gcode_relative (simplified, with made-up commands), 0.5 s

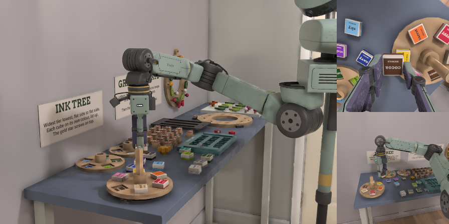R 701 129 118, -1 0 -100, -25 97 0, 33. Camera 445 1316 450, 14 -97 -19, -99 -14 0

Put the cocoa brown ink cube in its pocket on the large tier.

G91 G1 X43.1 Y90.2 Z-3.0 A-0.2 B0.2 C20.0 S17.6
